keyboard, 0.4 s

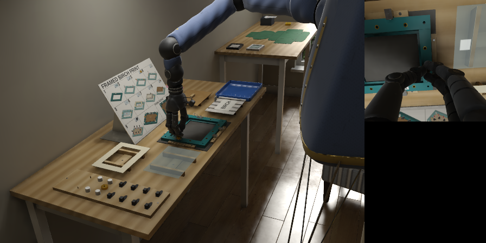R -59 719 1431, 1 100 0, -56 0 -83, 0, tips 0 -8 177, 15 6 178, -15 6 178. Base. Camera 773, -3 43 90, 100 6 0

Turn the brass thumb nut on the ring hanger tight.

> a4 w1 q41
